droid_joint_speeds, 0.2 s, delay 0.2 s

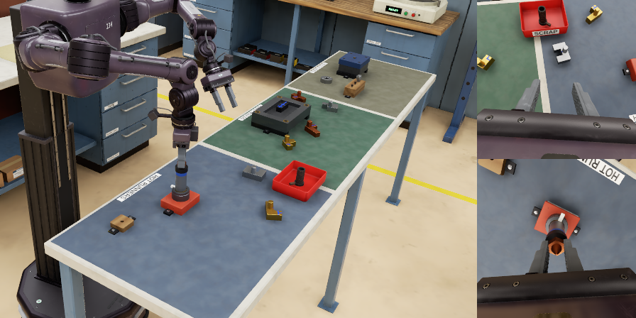R joints 106 29 -113 102 -72 10 141, 471 -113 156, 1 0 -100, -35 94 0, 22. L joints 100 82 -107 131 -48 -19 -72, 479 235 202, 57 -24 -79, -39 -92 -1, 50. Torso joints 804. Base. Camera 1049 -1357 964, -27 83 -50, 93 35 8

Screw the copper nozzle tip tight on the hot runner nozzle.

[-0.02, 0.00, 0.03, -0.01, -0.02, -0.01, 0.19, 1.00, 0.00, 0.00, 0.00, 0.00, 0.00, 0.00, 0.00, 0.54, 0.000, 0.000, 0.000, 0.00]
